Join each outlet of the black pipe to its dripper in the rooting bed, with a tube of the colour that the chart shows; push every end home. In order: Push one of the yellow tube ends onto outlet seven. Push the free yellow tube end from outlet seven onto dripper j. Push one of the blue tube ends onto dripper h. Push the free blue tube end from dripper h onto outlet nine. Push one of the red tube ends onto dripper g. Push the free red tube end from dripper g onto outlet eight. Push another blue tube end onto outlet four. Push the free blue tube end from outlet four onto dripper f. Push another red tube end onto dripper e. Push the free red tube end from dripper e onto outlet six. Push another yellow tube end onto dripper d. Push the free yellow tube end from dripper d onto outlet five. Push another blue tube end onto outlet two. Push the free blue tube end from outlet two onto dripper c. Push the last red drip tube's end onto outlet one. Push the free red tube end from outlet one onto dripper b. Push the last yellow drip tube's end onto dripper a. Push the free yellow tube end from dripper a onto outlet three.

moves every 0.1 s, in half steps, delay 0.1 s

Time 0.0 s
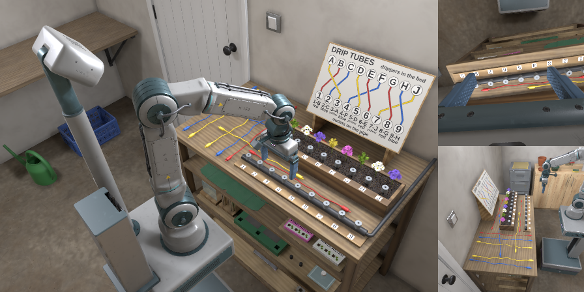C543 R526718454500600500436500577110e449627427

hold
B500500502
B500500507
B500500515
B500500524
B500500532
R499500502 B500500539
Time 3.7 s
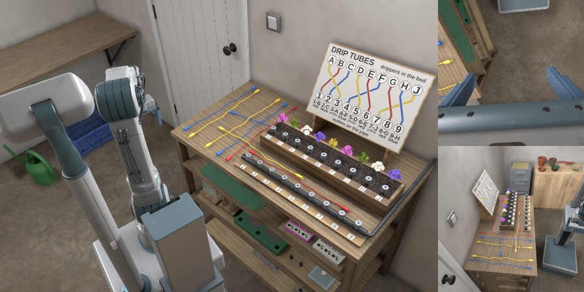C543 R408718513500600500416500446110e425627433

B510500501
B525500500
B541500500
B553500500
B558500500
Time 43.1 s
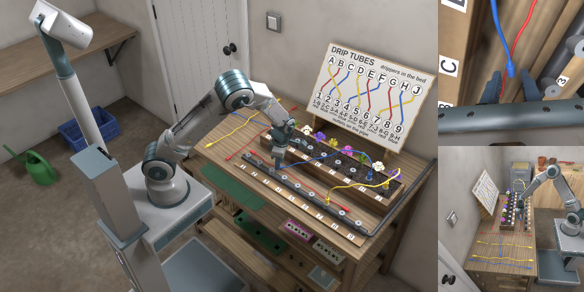C543 R535783518493600503466500406030e497658477

R507514498
R503504500
R500500500
R499498502500500500470
hold
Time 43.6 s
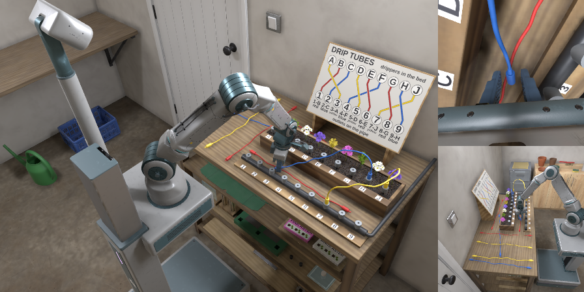C543 R536785518493600502466500406029e499659477

R500500500
hold
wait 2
R504486495
R507466490
R513434482498498493500
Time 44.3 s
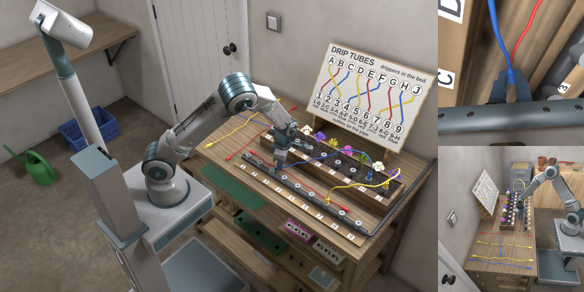C543 R536783517493600502466500406013e498659477

R517408473495496486500
R520386470494494478500
R520378470490492473500
R521372471490490470500
R523372469491490468500
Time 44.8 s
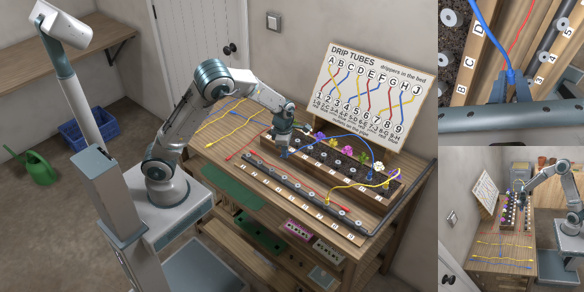C543 R541754510512599497472500404013e477641474

R527374463491492468500
R533382455491492468500
R544394440491492468500
R553410425492490467500
R564434410492490467500
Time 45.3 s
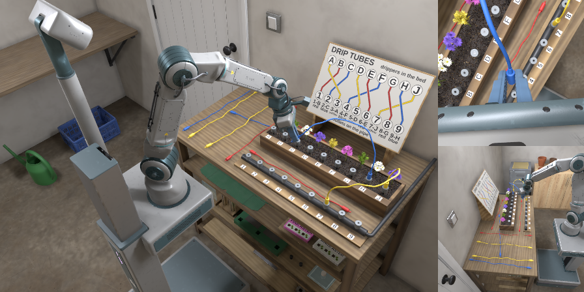C543 R550728499537592492478500402013e458632474

R571458401494492468500
R576480394494492468500
R578492391495492466500
R578500391495490466500
R578504391495490466500
